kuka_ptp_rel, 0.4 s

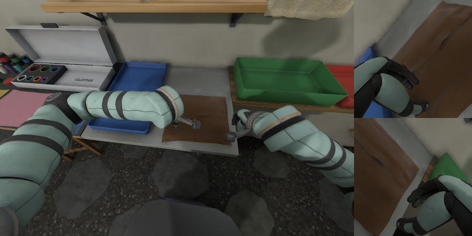R joints 52 46 -34 140 89 -143 124, 448 -143 60, 0 0 -100, 100 1 0, 31, tips 13 18 105, 17 61 105, 4 62 106. L joints 77 44 -58 129 94 -131 137, 454 63 54, -11 0 -99, -99 0 11, 30, tips 13 -18 105, 18 -60 105, 3 -62 105. Torso joints 140. Base. Head 9 41. Camera 213 12 454, 54 11 -83, 14 -99 -4

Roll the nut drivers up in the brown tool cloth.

R: PTP_REL {A1 -0.50, A2 -1.93, A3 -4.61, A4 1.21, A5 -2.45, A6 -1.84, A7 4.11}
R: GRIP(31.3)
L: PTP_REL {A1 -4.27, A2 4.20, A3 -0.71, A4 7.57, A5 -5.53, A6 -0.78, A7 1.93}
L: GRIP(31.2)
L: SET_thumb({thumb_x 0.0, thumb_y 4.9, thumb_z 0.2})
L: SET_index({index_x 0.0, index_y -4.2, index_z 0.0})
L: SET_middle({middle_x 0.0, middle_y -1.1, middle_z 0.0})
